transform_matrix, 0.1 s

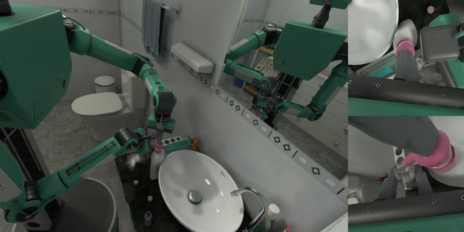R 486 101 181, 52 57 -63, 34 -82 -46, 30. L 513 48 251, -2 -7 -100, -97 26 0, 0. Base. Camera 487 -559 852, 10 80 -60, 99 -3 13
right matrix: 0.782 0.338 0.524 0.486 -0.027 -0.821 0.570 0.101 0.623 -0.460 -0.633 0.181; gripper: 0.030
left matrix: -0.261 -0.965 -0.018 0.513 -0.962 0.262 -0.073 0.048 0.075 -0.002 -0.997 0.251; gripper: 0.000
base: 0.000 0.000 0.000

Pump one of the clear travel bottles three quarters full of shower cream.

right matrix: 0.782 0.337 0.524 0.487 -0.027 -0.821 0.570 0.101 0.622 -0.460 -0.634 0.181; gripper: 0.024
left matrix: -0.261 -0.965 -0.023 0.513 -0.963 0.262 -0.068 0.049 0.072 0.005 -0.997 0.238
base: 0.000 0.000 -0.001
